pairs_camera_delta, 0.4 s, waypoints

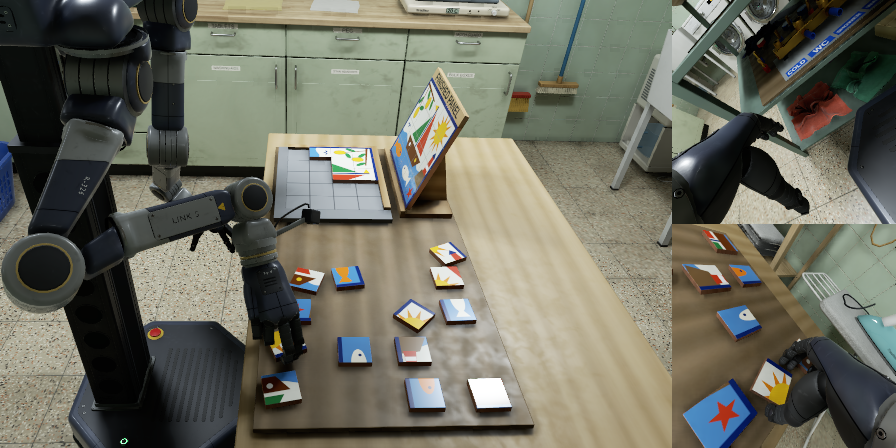R -90 189 904, -5 81 58, 42 55 -72, 60, tips 15 9 124, 24 84 125, 6 84 126, -10 41 66, -22 39 59. L -368 72 1632, -5 81 59, -100 -1 -7, 96, tips 15 12 123, 21 -106 124, 4 -106 125, -13 -107 122, -28 -104 102. Base. Camera 1541, 5 -81 -59

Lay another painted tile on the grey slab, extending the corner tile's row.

R: position x=-1 y=+4 z=+2 rotation rx=+0.1 ry=+0.0 rz=+0.0 grip=-23 thumb thumb_x=+0 thumb_y=+2 thumb_z=+0 index index_x=+0 index_y=-8 index_z=+0 middle middle_x=+0 middle_y=-5 middle_z=+0 ring ring_x=+0 ring_y=+0 ring_z=-1 little little_x=+1 little_y=+0 little_z=+0 | L: position x=+0 y=+0 z=+0 | base forward=+0 left=+0 turn_left=+0.0
